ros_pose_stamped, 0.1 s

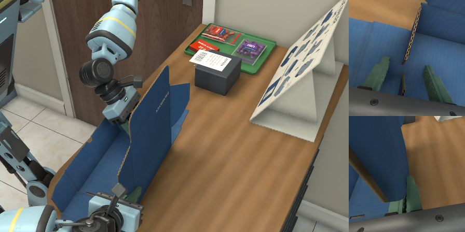R 605 -141 66, 1 93 -37, 100 -1 0, 3. L 524 84 35, 59 0 -80, -1 -100 0, 57. Base. Camera 933 -725 923, -27 68 -68, 93 36 0
right_pose: {position: {x: 0.6050, y: -0.1412, z: 0.0664}, orientation: {x: -0.588, y: -0.581, z: -0.402, w: 0.395}}
right_gripper: {position: 0.0025}
left_pose: {position: {x: 0.5236, y: 0.0841, z: 0.0352}, orientation: {x: -0.950, y: 0.004, z: -0.313, w: 0.000}}
left_gripper: {position: 0.0574}
base: {forward: 0.0000, left: 0.0000, turn_left: 0.000}

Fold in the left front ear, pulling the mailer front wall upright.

right_pose: {position: {x: 0.6045, y: -0.1409, z: 0.0616}, orientation: {x: -0.588, y: -0.581, z: -0.400, w: 0.396}}
right_gripper: {position: 0.0000}
left_pose: {position: {x: 0.5394, y: 0.0849, z: 0.0222}, orientation: {x: -0.950, y: 0.004, z: -0.313, w: 0.000}}
base: {forward: -0.0001, left: 0.0000, turn_left: 0.000}
